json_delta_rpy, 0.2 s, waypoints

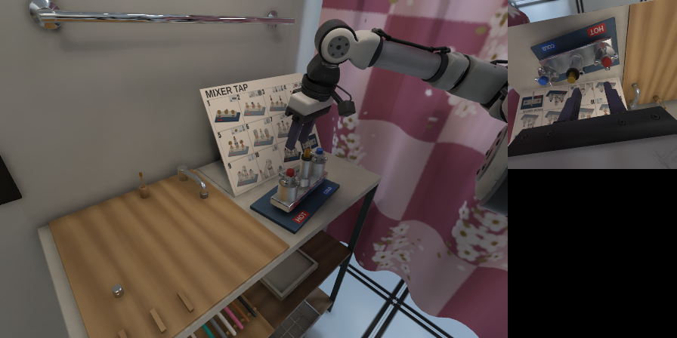R 637 -51 187, 21 5 -98, -24 97 0, 42. Base. Camera 232 351 451, 70 -49 -53, -54 -84 5

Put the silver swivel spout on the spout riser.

{"arm": {"position": {"x": 7.2, "y": 52.2, "z": -6.0}, "rotation": {"roll": 0.3, "pitch": 0.0, "yaw": 3.2}}, "base": {"forward": -0.1, "left": 0.0, "turn_left": 0.0}}
